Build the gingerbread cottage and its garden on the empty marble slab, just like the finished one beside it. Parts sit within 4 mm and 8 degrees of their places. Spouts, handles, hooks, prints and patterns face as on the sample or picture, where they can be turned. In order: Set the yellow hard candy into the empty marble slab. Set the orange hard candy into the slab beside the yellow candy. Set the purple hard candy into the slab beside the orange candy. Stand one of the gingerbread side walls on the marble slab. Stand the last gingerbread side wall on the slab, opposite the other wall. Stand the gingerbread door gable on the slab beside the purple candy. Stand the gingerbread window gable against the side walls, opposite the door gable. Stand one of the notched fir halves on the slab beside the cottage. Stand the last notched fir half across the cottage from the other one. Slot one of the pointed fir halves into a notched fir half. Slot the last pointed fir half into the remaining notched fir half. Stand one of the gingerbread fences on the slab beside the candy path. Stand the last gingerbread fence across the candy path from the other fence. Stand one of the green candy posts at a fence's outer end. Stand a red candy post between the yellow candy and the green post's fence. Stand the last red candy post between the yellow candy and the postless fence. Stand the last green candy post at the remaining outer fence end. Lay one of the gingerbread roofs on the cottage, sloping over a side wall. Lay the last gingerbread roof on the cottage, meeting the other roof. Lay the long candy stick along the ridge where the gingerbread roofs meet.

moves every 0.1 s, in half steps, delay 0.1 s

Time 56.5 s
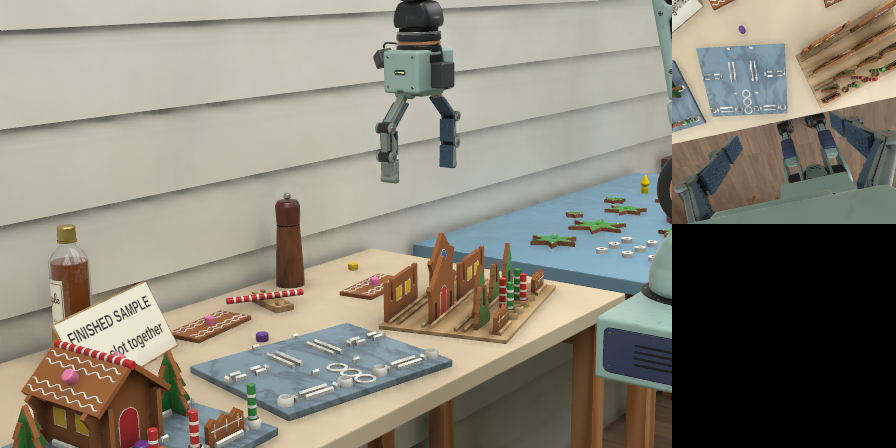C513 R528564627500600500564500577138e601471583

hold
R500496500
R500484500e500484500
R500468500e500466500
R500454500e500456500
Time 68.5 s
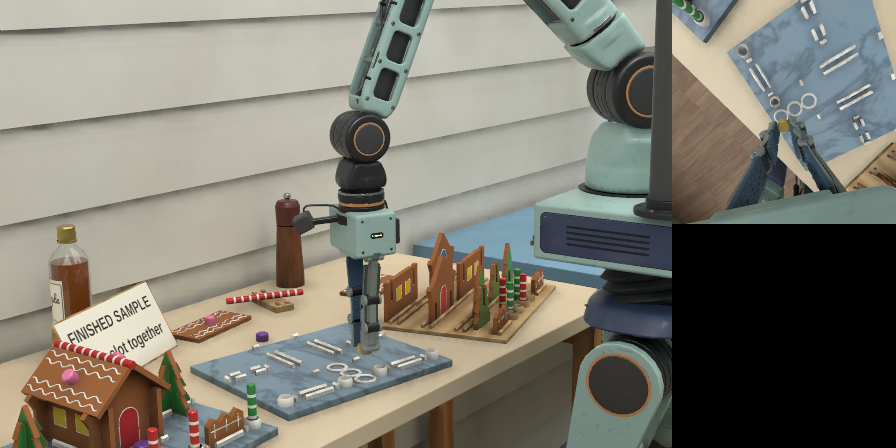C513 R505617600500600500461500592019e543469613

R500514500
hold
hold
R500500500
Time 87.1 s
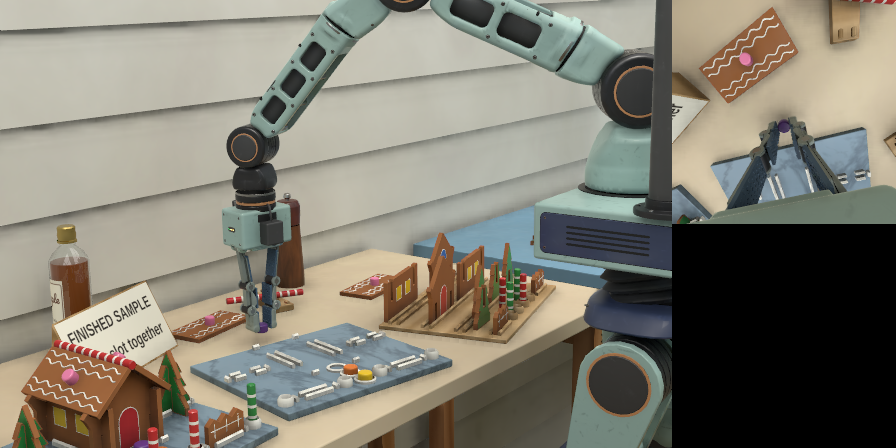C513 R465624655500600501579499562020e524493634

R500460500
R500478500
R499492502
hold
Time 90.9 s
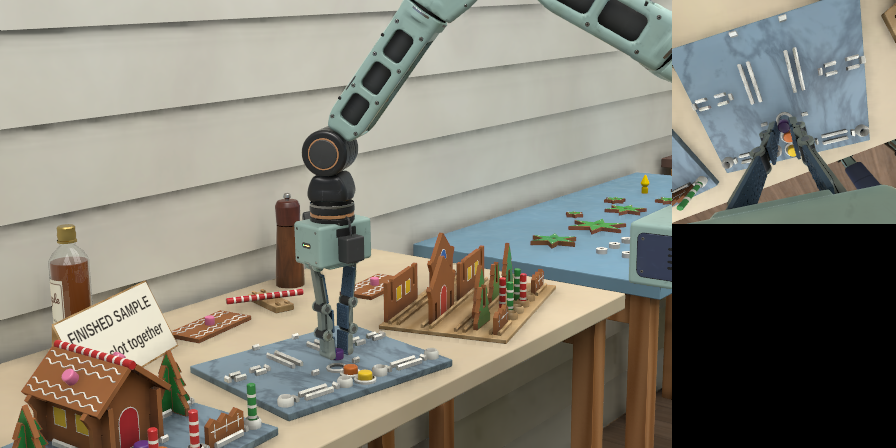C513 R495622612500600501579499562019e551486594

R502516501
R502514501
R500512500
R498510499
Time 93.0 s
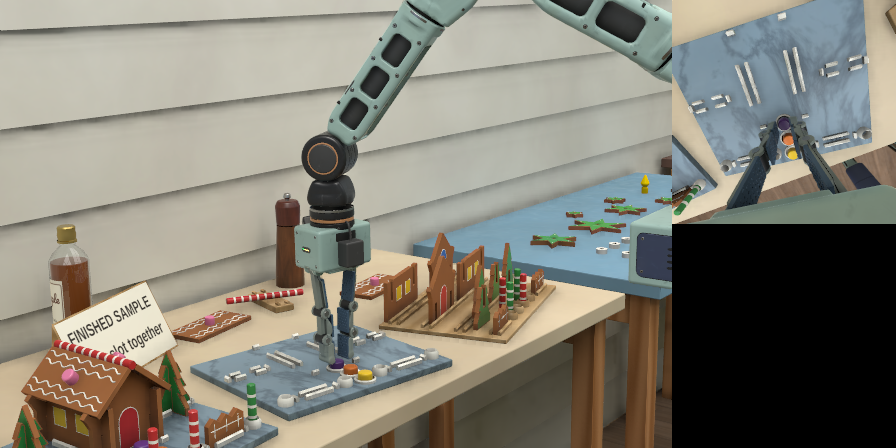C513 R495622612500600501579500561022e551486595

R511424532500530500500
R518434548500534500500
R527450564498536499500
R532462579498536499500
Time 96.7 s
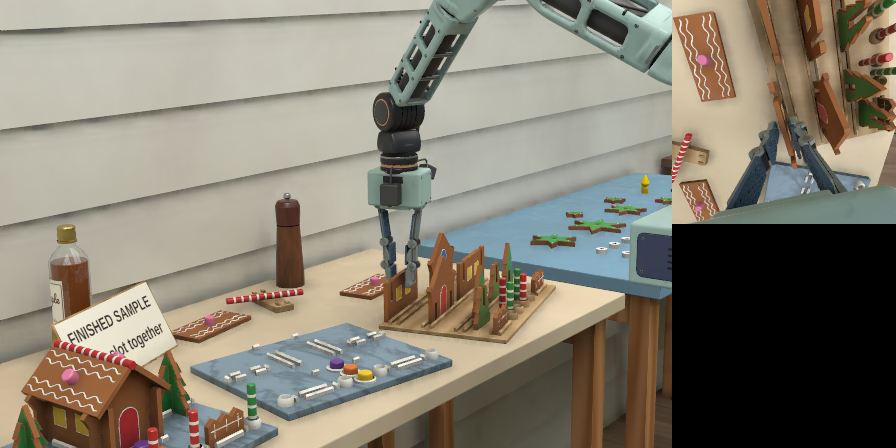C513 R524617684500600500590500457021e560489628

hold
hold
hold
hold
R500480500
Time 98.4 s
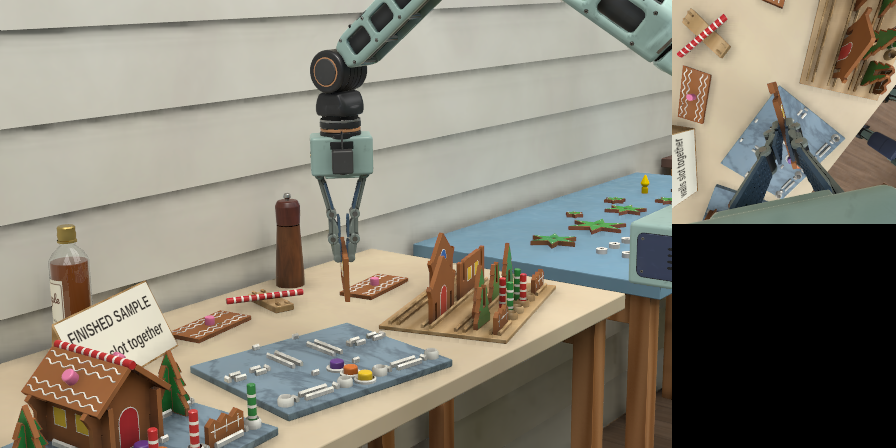C513 R498596650500600501600500506007e558479606

R436484415499464502500
R442496422499464502500
R448510430499462502500
R457532445500462500500
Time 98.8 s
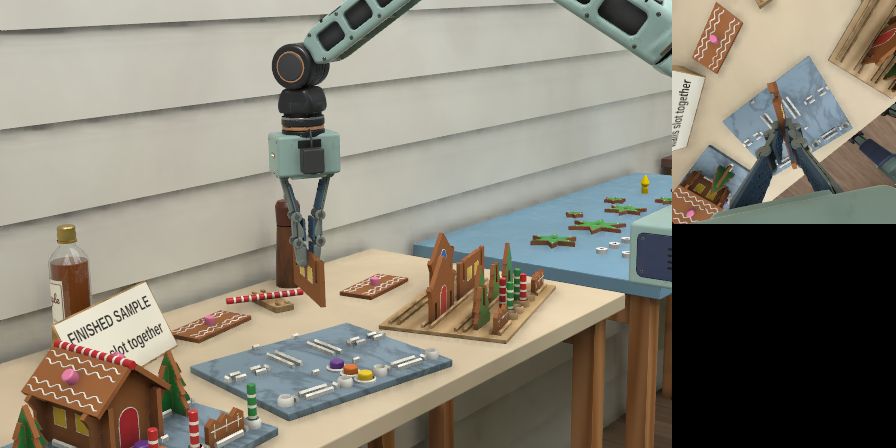C513 R484593631500600500594500533007e555482600

R467548457500464500500
R479560472499470502500
R489560485499476502500
R496544494499486502500
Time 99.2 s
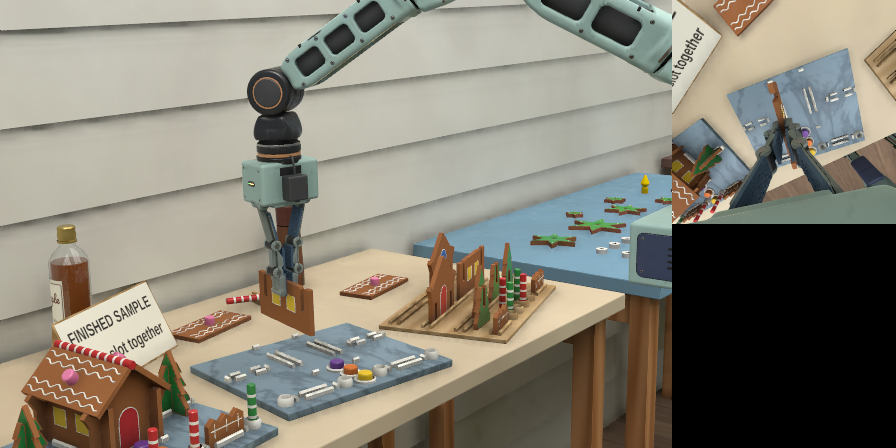C513 R477603622500600501582499557007e549490598

R498526499
R500512500
hold
R500500500
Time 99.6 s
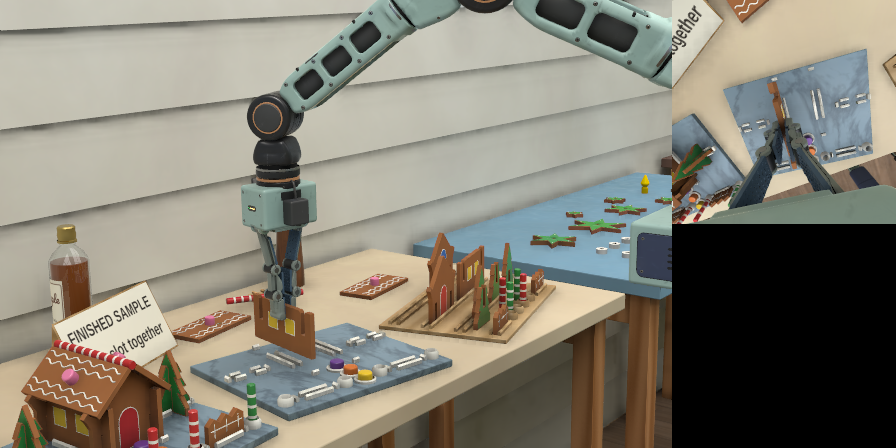C513 R476610621500600500578500562007e547493599

hold
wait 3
R499508502
R500516504
R500520504
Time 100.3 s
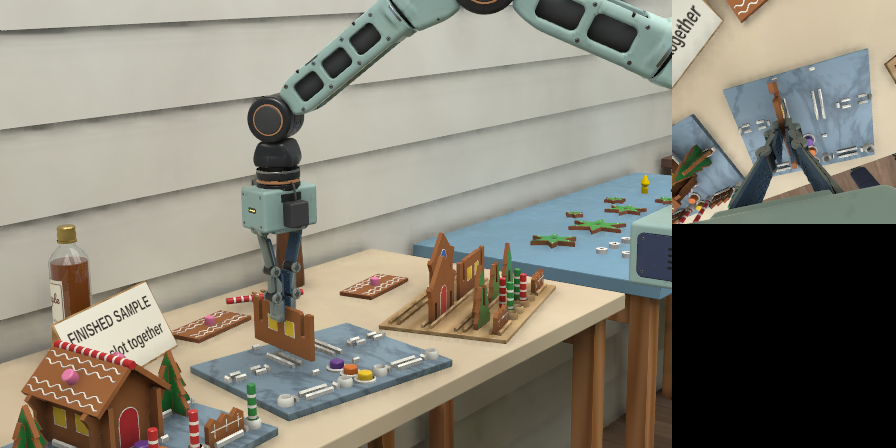C513 R476611621500600500579500562007e547494599

R500516500
R500514500
R500514500
R500514500
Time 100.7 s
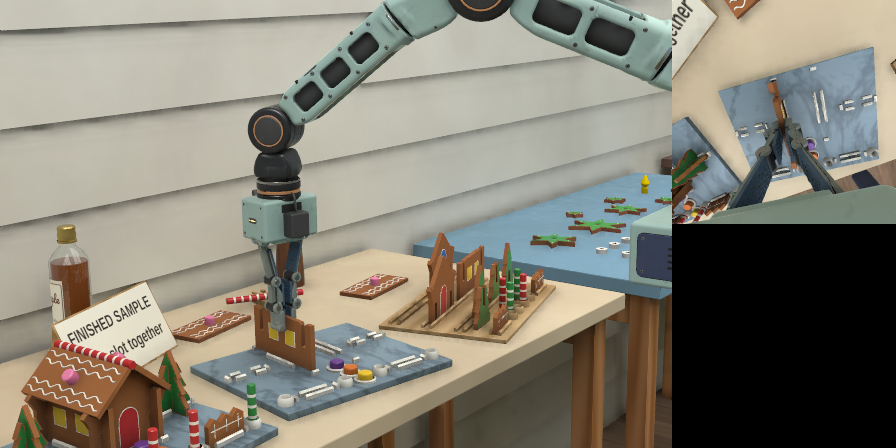C513 R476615621500600500579500562007e546496599

R500512500
R500510500
R500508500
R500506500500500500500
R500502500
hold
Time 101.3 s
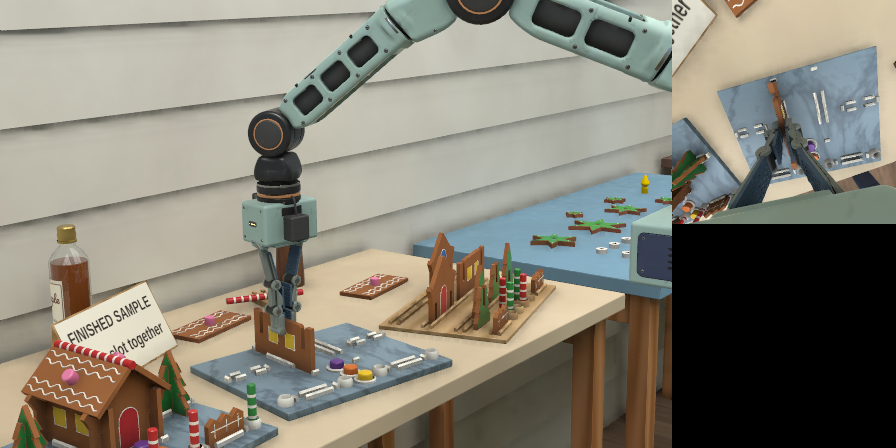C513 R476616622500600500579500562007e546497600

hold
R500502500500500500511
hold
hold
hold
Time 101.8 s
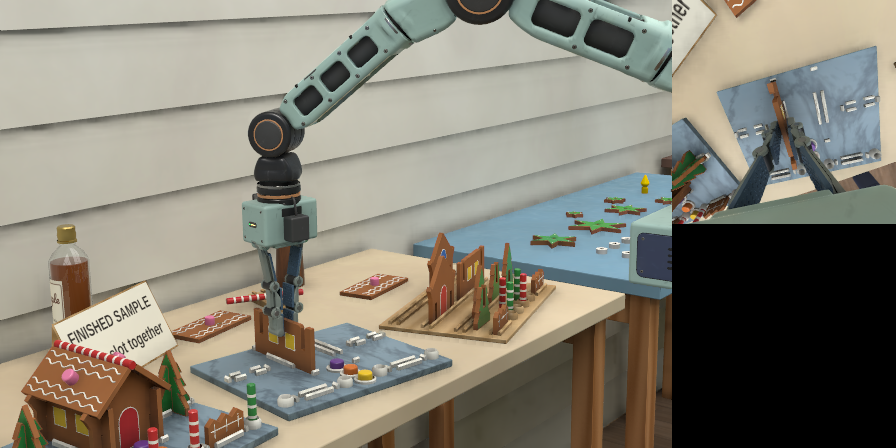C513 R476616622500600500579500562018e546497600

hold
hold
R502480501500500500504
R505460504
R519446522500508500500
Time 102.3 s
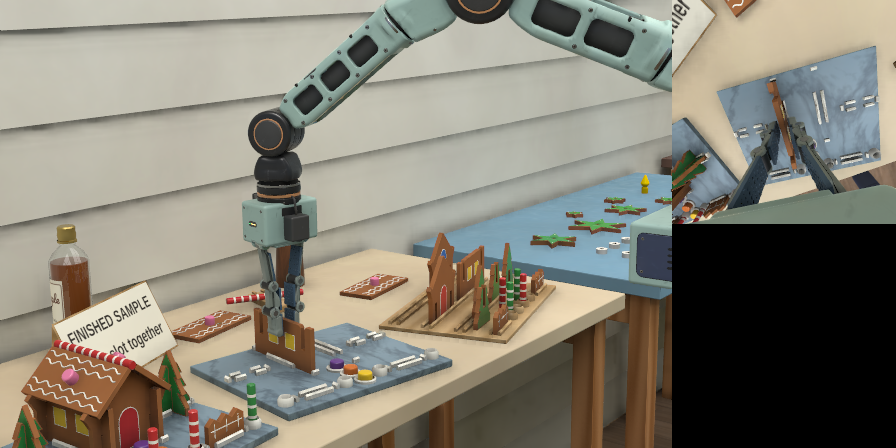C513 R476615622500600500579500562018e546496600

R539446543500516500500
R557462563500522500500
R567482575501526498500
R572494581499528497500
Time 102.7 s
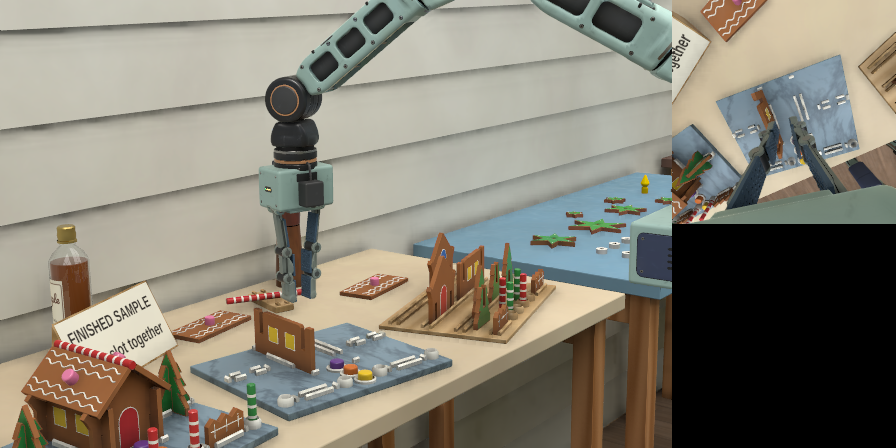C513 R484604630499600500585501553022e552486602

R575494585498528499500
R575494583500528500500
R572494579501528498500e523482524
R572494581501530498500
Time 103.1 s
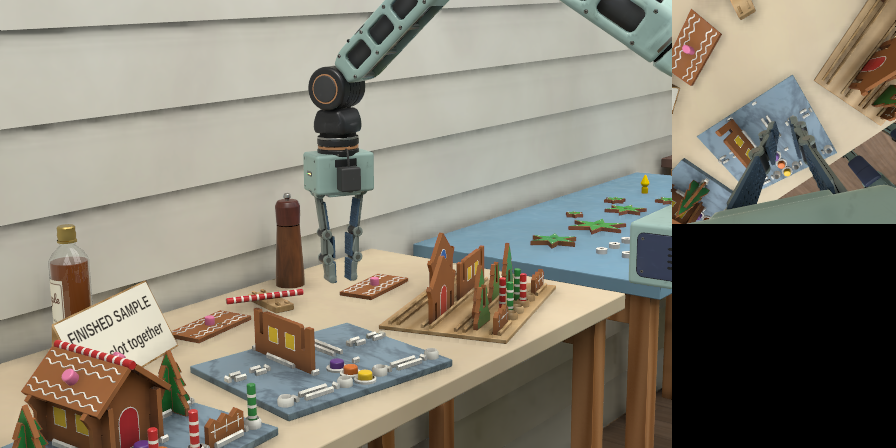C513 R500603648499600500594501534022e559479610

R572494581501528498500
R575494583501528498500
R575494585500528500500
R573494582500528500500
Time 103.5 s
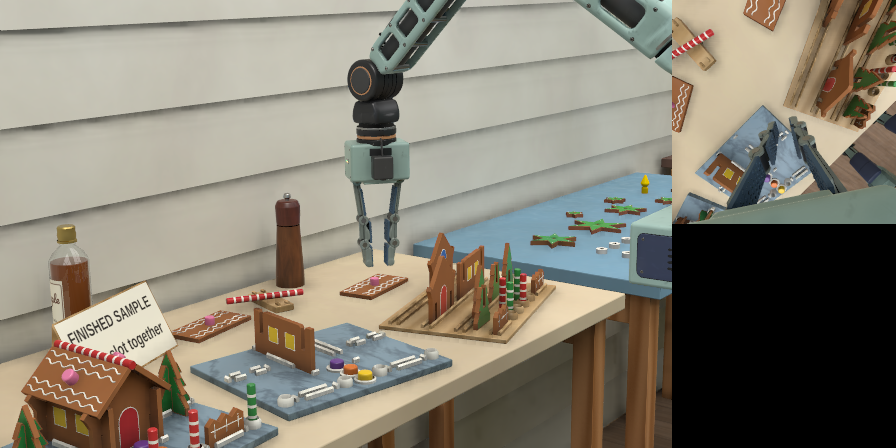C513 R516601666500600500599500513022e564476617

R572494581501528498500
R573494582501530498500
R572494579500528500500
R573494582500528500500
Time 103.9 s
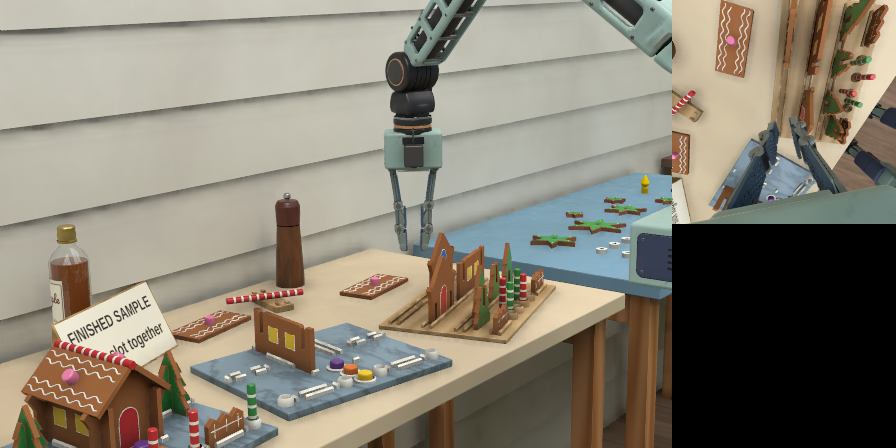C513 R532600683500600500600500491022e569475625

R572494581500528500500
R573494582503528499500
R572496579503528499500
R558506565500524500500
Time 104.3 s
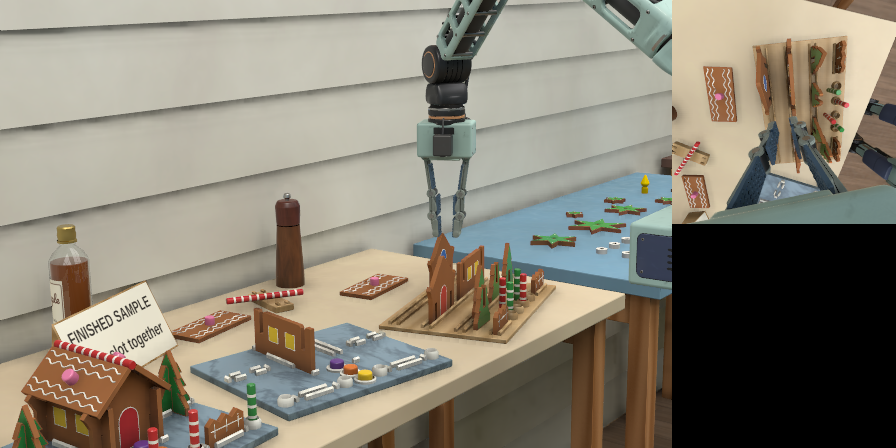C513 R548599701500600500595500470022e575477635

R546516552500518500500
R523518528500510500500
R509518510
R501512503
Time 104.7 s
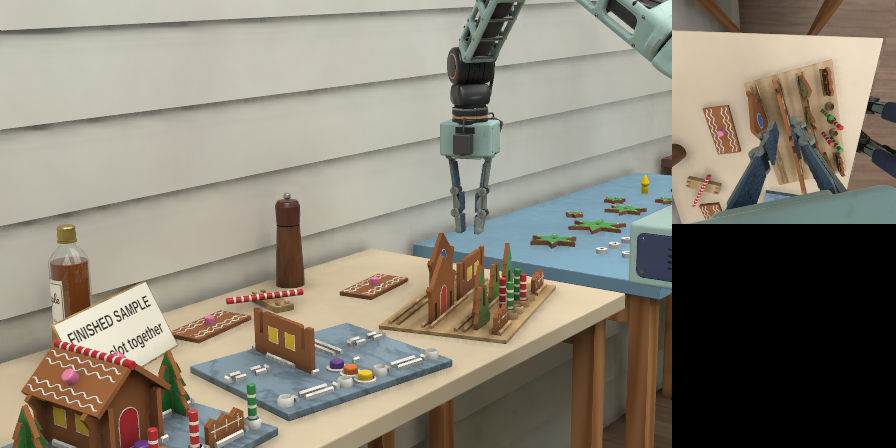C513 R558601712500600500590500457022e577481642

R500506500
hold
hold
hold
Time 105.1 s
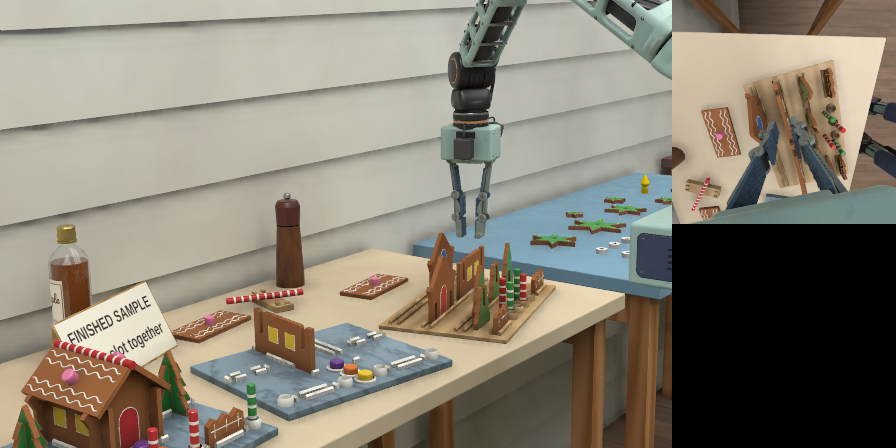C513 R559603713500600500590500457022e577482643

hold
R501512498
R501526498
R501540498
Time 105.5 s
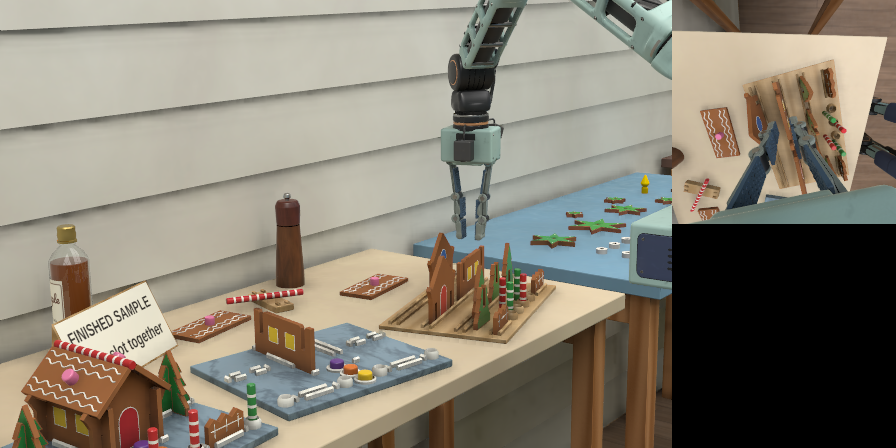C513 R559604712500600500590500457022e577483643

R500546500
R500544500500502500500
R498536499
R498524499
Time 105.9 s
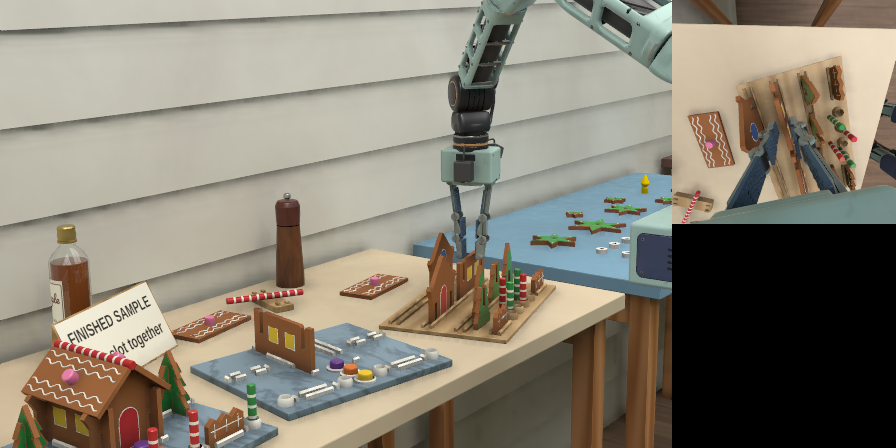C513 R559614712500600500590500456022e575487646

R500514500
hold
hold
hold
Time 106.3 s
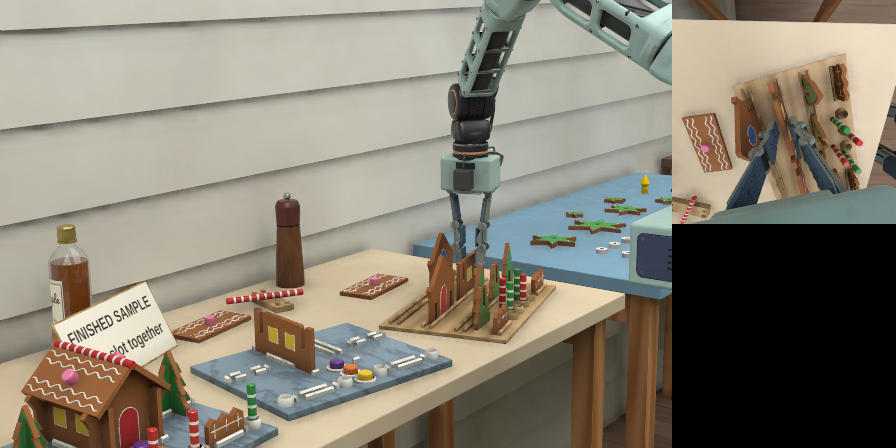C513 R559616712500600500590500456022e575489647

R500500500500500500485
hold
hold
hold
hold
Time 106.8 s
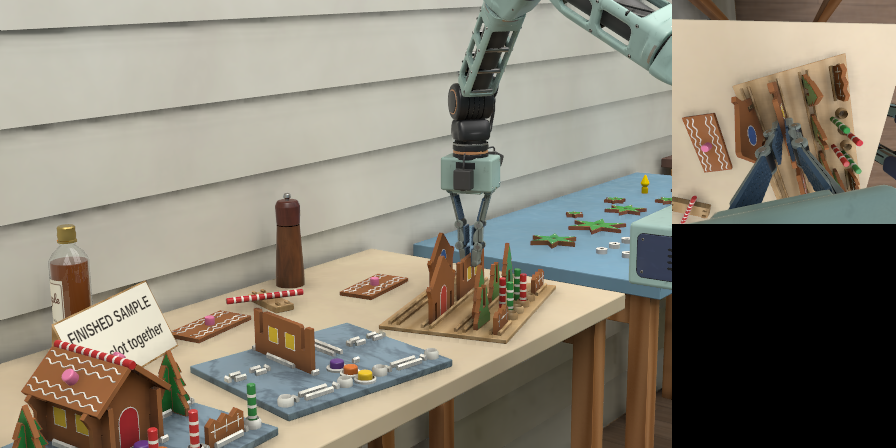C513 R558616712500600500590500456007e575489647

hold
R500500500500500500497
hold
hold
hold
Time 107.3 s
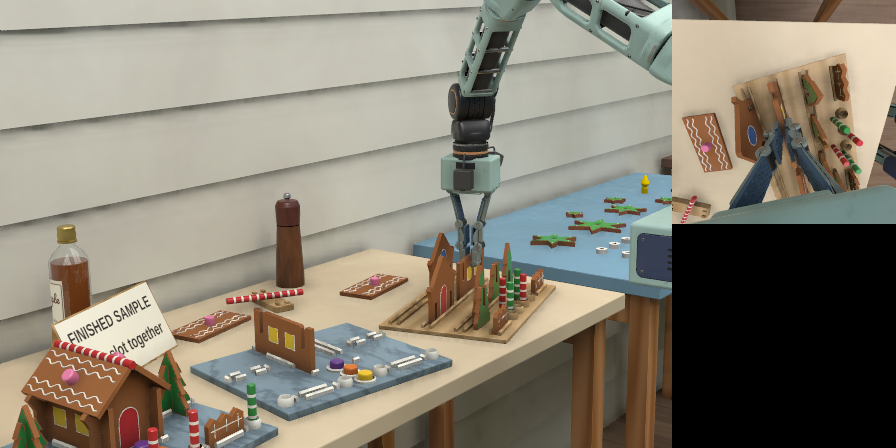C513 R558616712500600500590500456007e575489647

hold
R500482500
R500462500
R497434497
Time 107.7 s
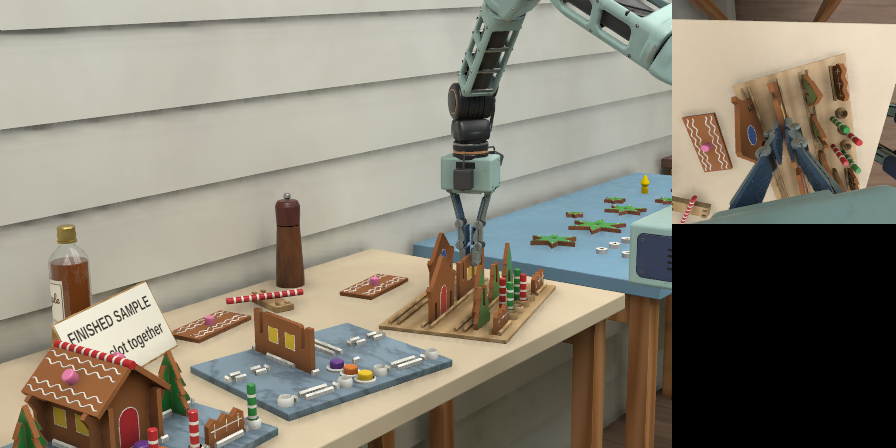C513 R558615712500600500590500456006e575489647

R493416491
R483408478
R476414467501498498500
R465432458501488498500
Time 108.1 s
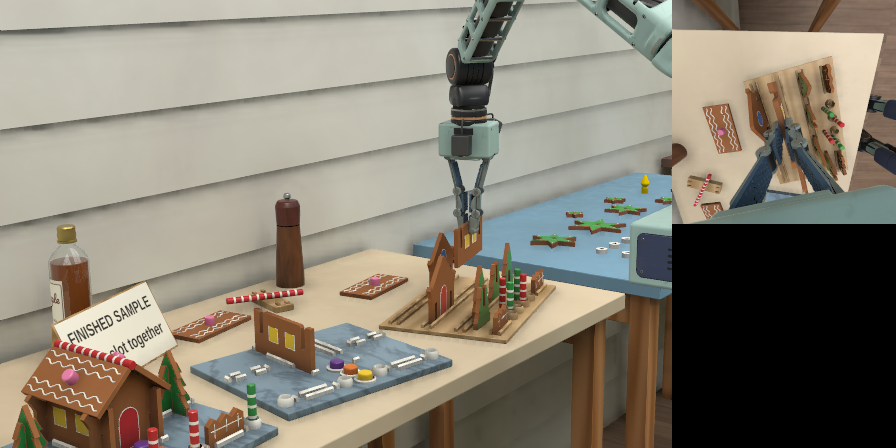C513 R557598710500600500590500456006e577479640

R459452452498476499500
R450472442498468499500e492478460
R444486435500466500500e486482458
R437500424500466500500
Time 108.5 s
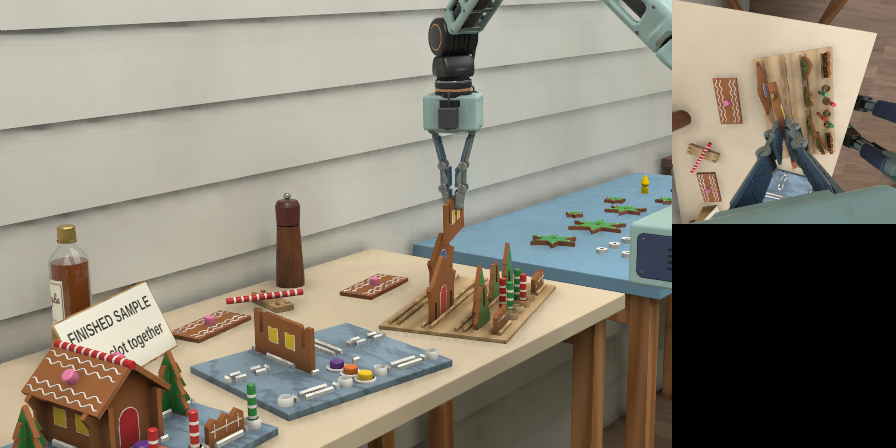C513 R548587700500600501596500471006e577471630

R435510423498466499500
R434518421498466499500
R433520423500468500500
R432520420500468500500
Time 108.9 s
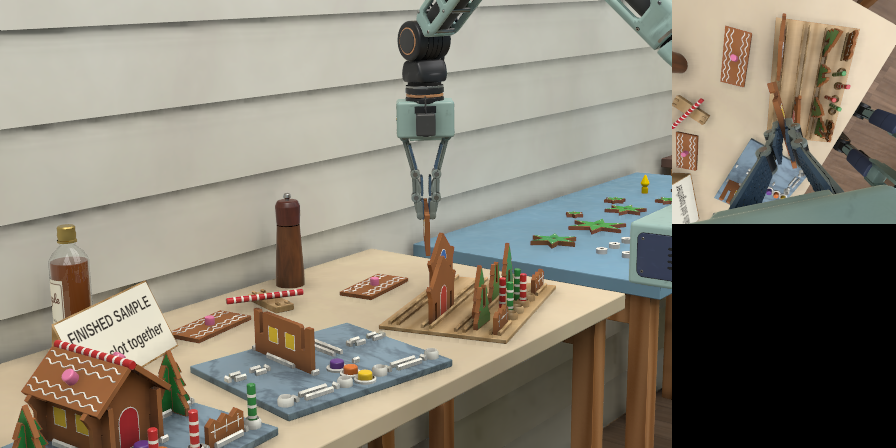C513 R534589683500600500600500496006e574470622

R434520421500470500500
R434520421499470502500
R434518421497468501500
R434518421498468499500
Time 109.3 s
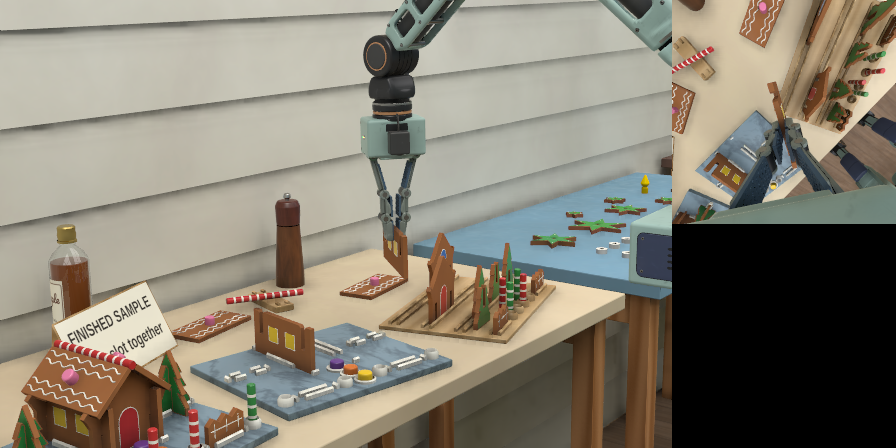C513 R519593666500600501598500520006e569471615

R434520421500470500500
R434520421499468502500
R436520422499468502500
R435524425499468502500
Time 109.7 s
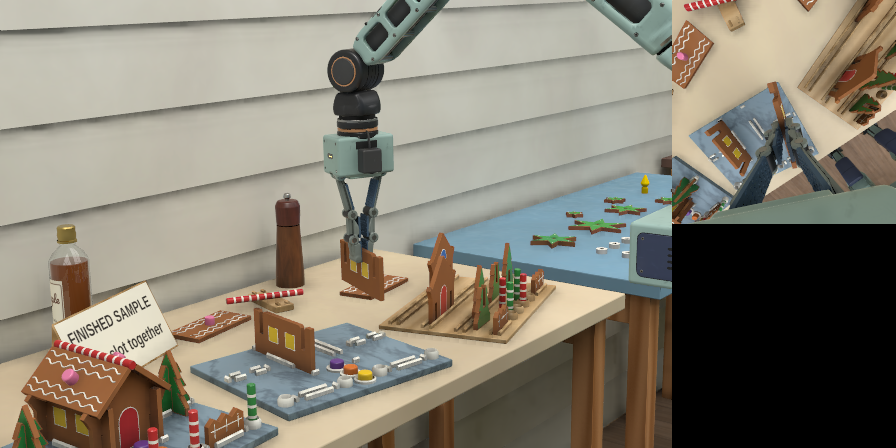C513 R505597649501600500590499543006e563475609

R441530432500470500500
R457540449500480500500
R477546472499490502500
R491536490
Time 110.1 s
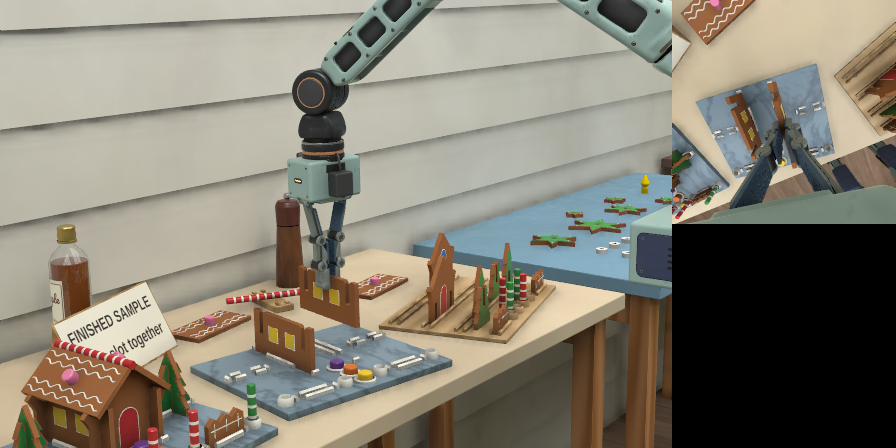C513 R492604634501600501580499561006e556482605

R496522499
R500510500
hold
hold
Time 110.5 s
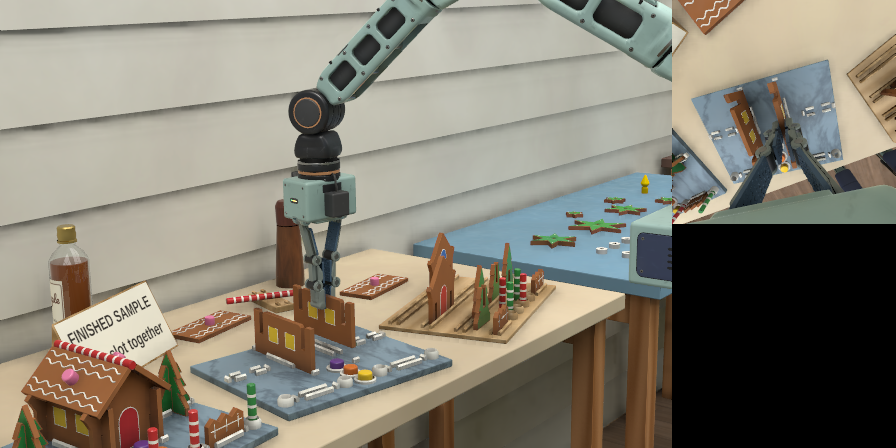C513 R491610633500600500579500562006e553485605

hold
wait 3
R499508502
R500518504
R500520504
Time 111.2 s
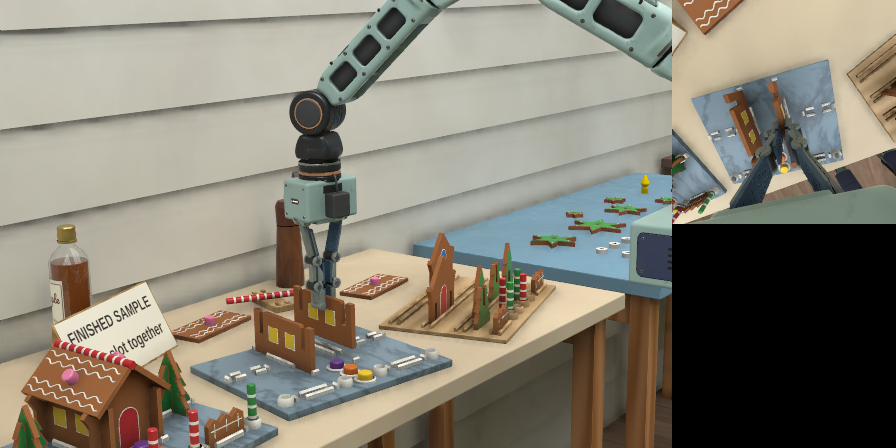C513 R491611633500600500579500562006e553485605

R499516502
R501514498
R501516498
R500518500
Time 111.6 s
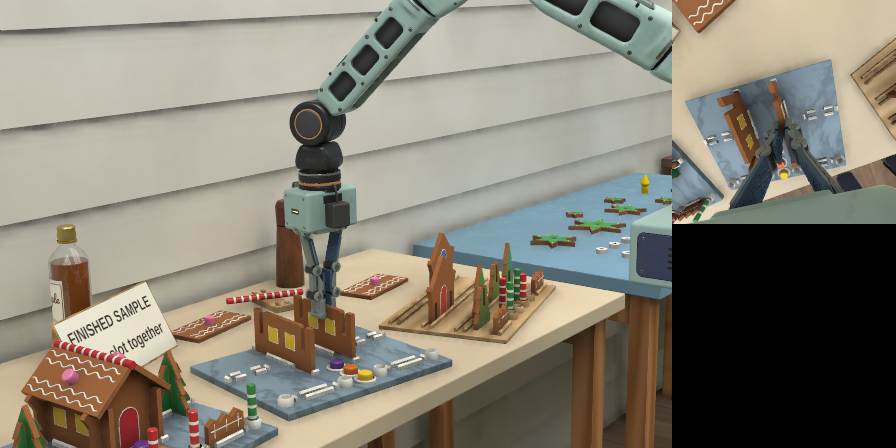C513 R491614633500600500579500562006e552487606

R500514500
R500512500
R500512500500500500500
R500508500
R500504500
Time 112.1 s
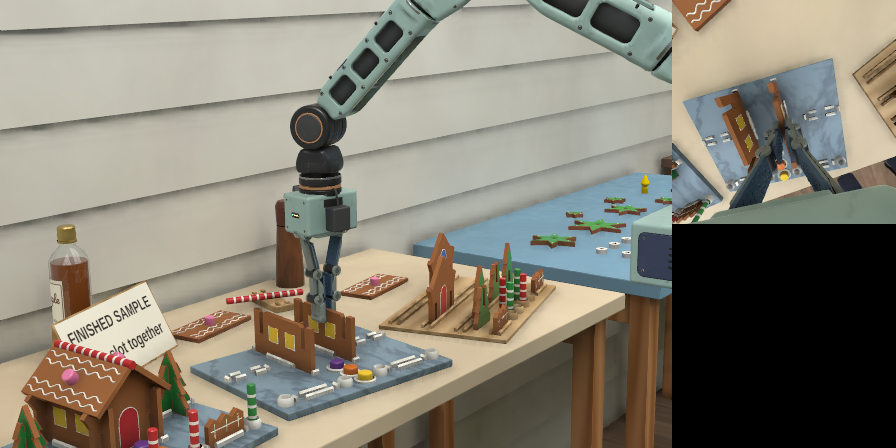C513 R491615633500600500579500562006e552488606

hold
hold
R500500500
hold
hold
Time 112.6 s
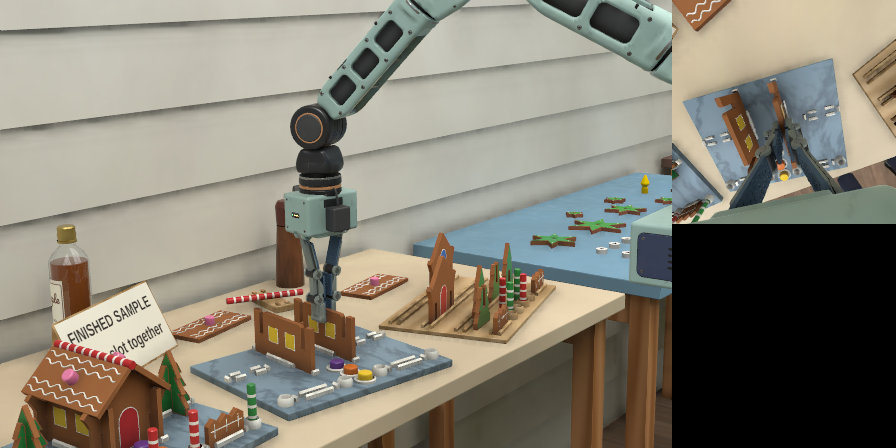C513 R491615633500600500579500562006e552488606

hold
R500500500500500500511
hold
hold
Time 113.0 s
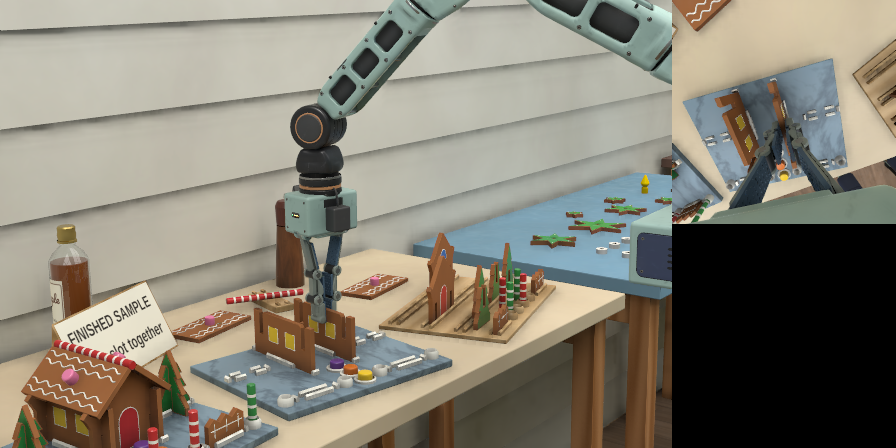C513 R491616633500600500579500562012e552488606

hold
hold
hold
R499484502500500500504
R499464502500502500500
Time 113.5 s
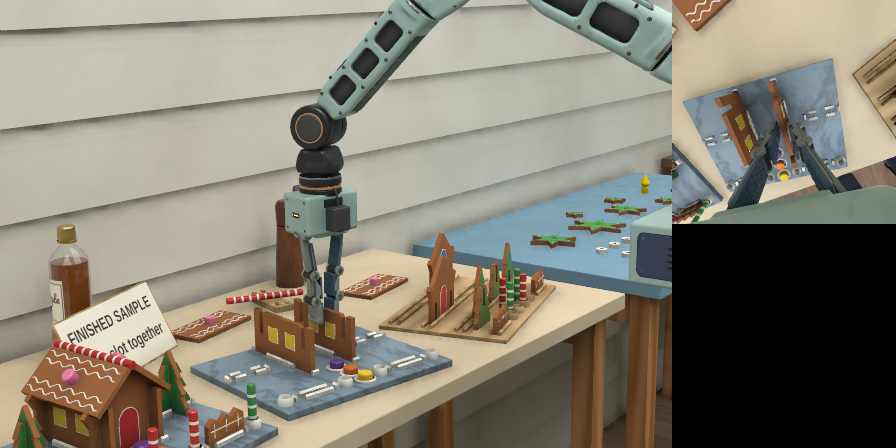C513 R491615633500600500579500562017e552488606

R505438504500510500500
R510422508500520500500
R516416515500528500500
R526420521501534498500
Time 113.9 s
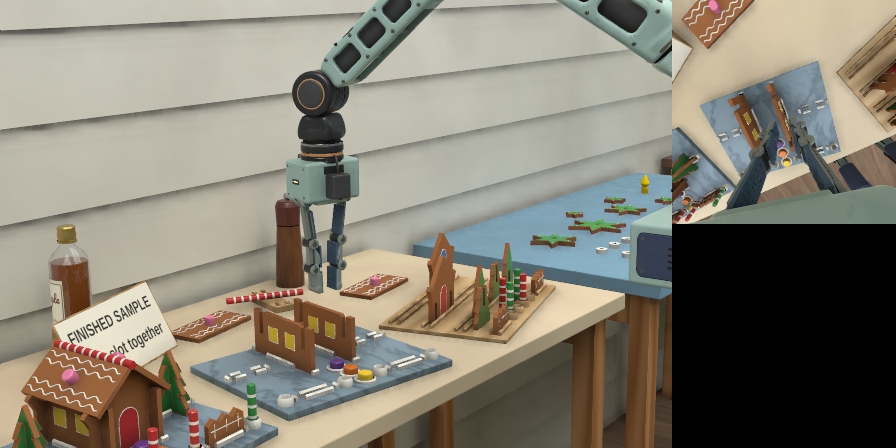C513 R492601635499600500585501553021e556481605

R535430531501536498500
R542442536498536499500
R549456545498536499500
R560466551501536498500
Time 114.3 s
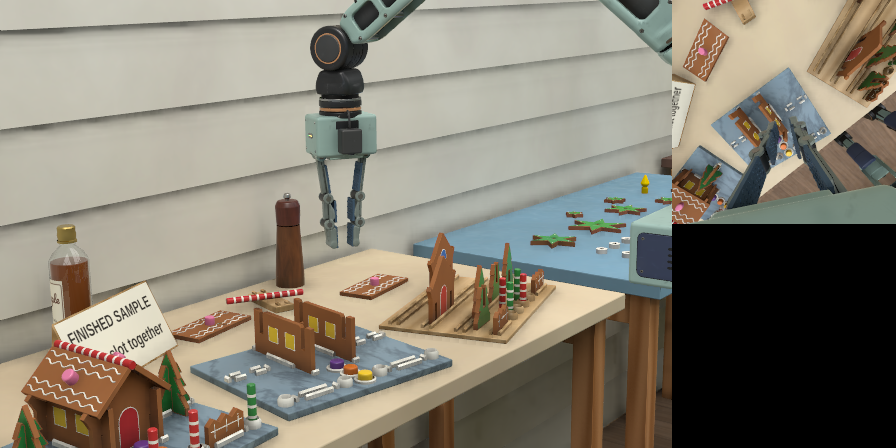C513 R500586641499600500596501528021e564471603

R568476558501536498500
R574486565501536498500
R578494571501534498500
R578498569500534500500
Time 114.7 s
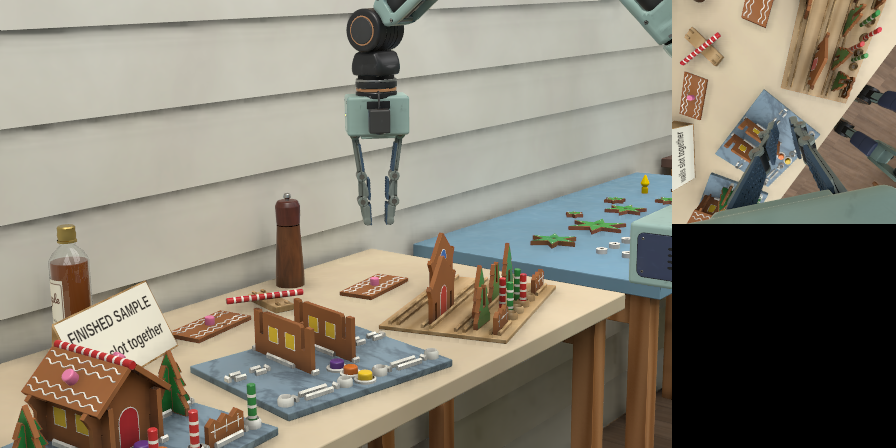C513 R516582655500600501600500501021e572465606

R580498570500534500500
R578502569501534498500
R571516562501534498500
R560532551501534498500
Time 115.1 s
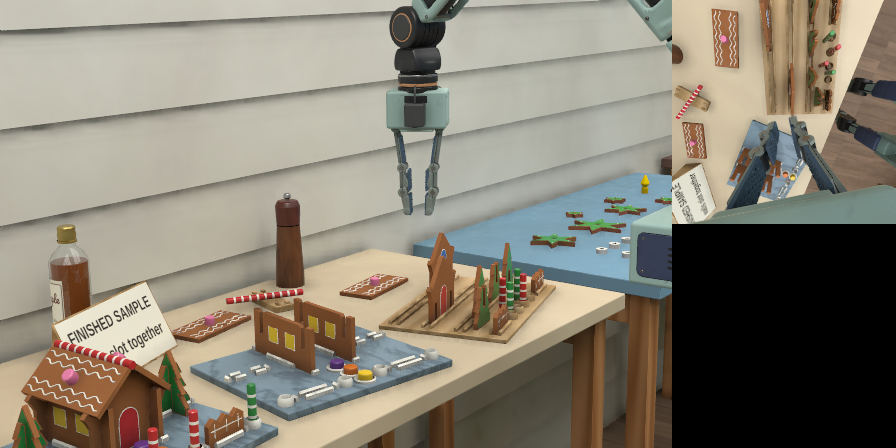C513 R533582670500600500597500475021e577463611

R538546534501530498500
R522550521500522500500
R510540508500512500500
R504524501
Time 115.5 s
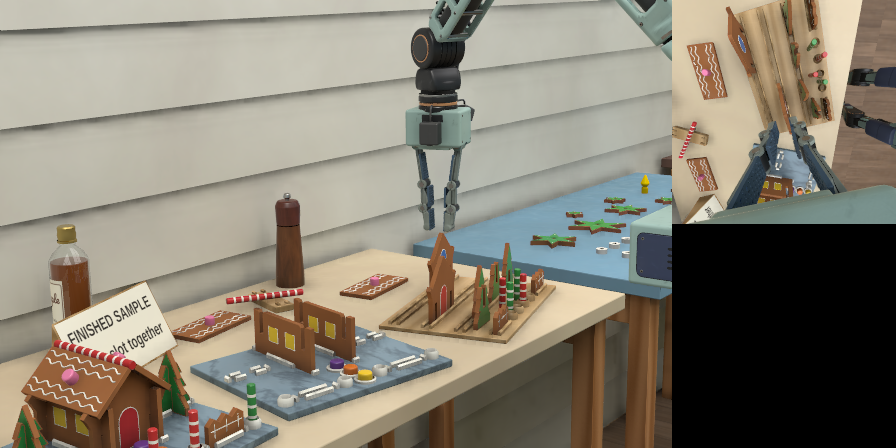C513 R541592676500600500590500457021e575466617

R498512499
hold
hold
hold
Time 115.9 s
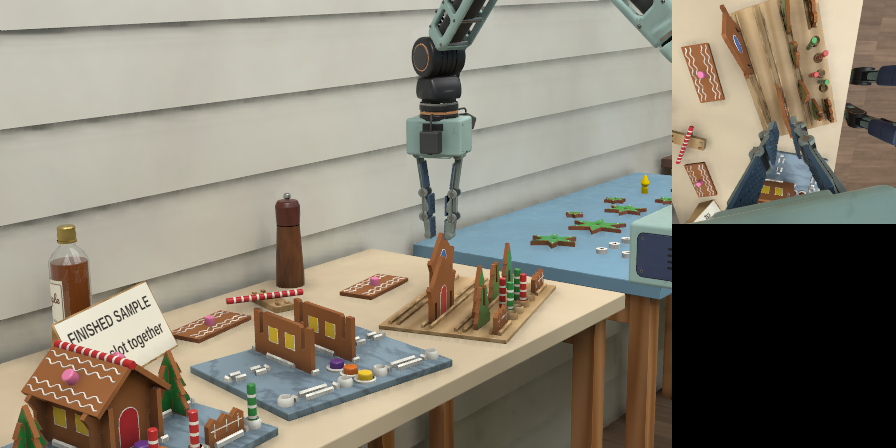C513 R541594676500600500590500456021e574467618

hold
R501514498
R503530499
R502544501
R500550500
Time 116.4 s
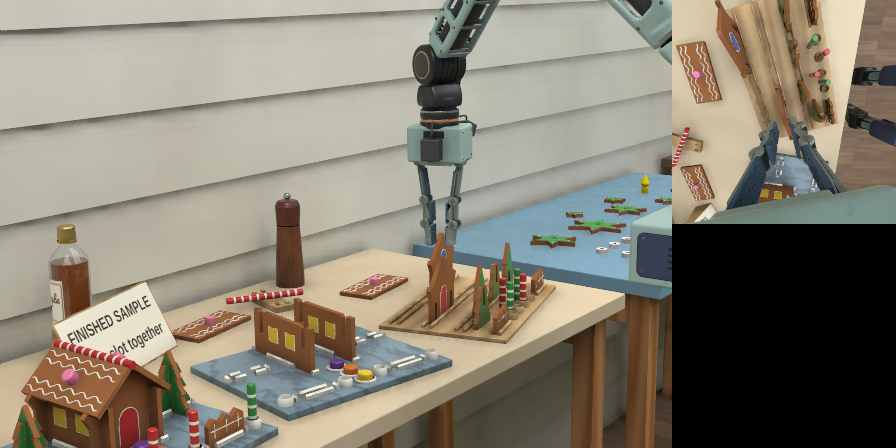C513 R541598676500600500590500456021e573469619

R500550500
R500542500
R498528499
R500516500
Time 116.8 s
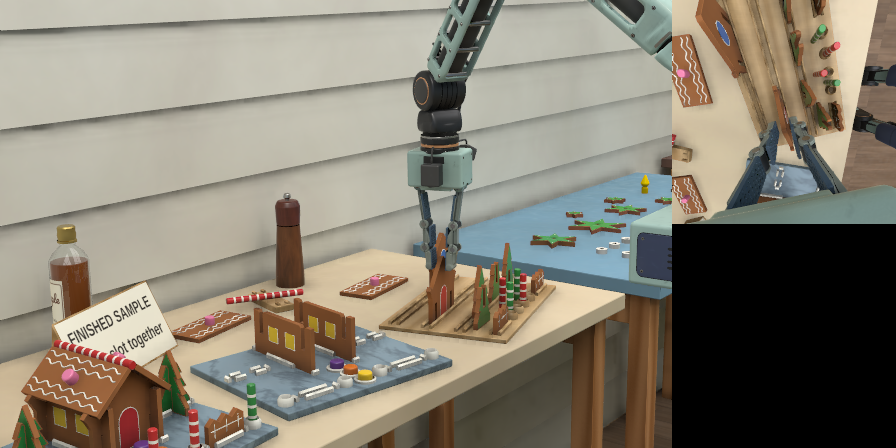C513 R541608676501600500590500456021e569474623

hold
hold
hold
R500500500500500500485
hold
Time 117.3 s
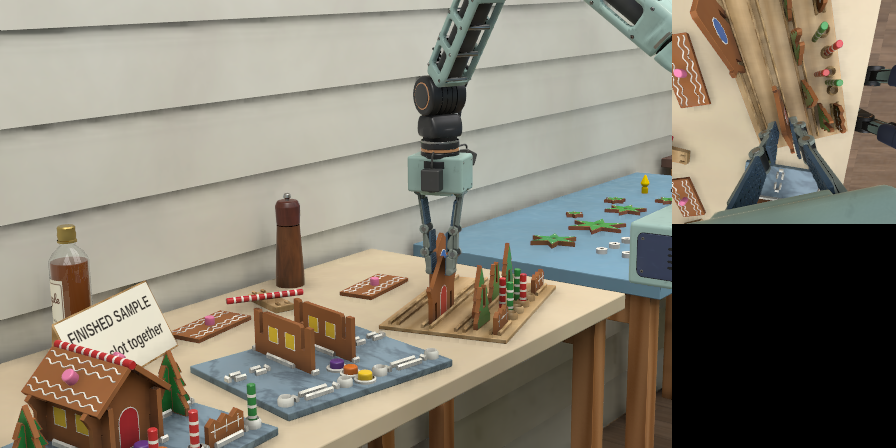C513 R541610676500600500590500456021e569475623

hold
hold
hold
hold
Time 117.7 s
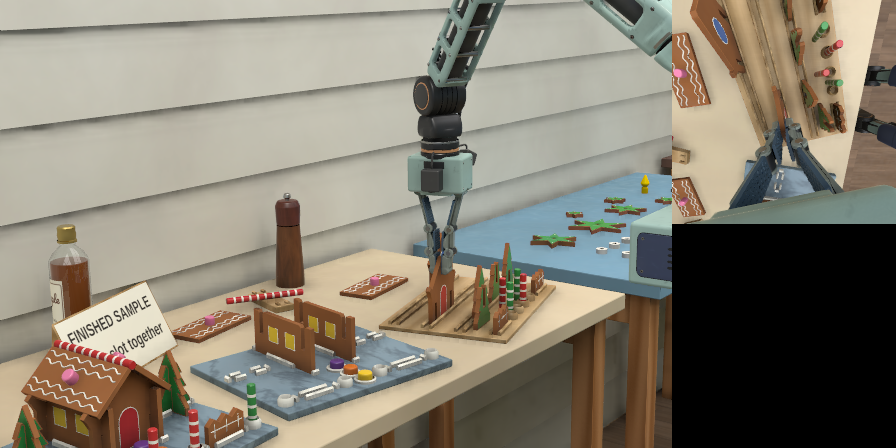C513 R541610676500600500590500456007e569475623

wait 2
R500482500
R497462497
R489442485500502500500
R476434469500506500500
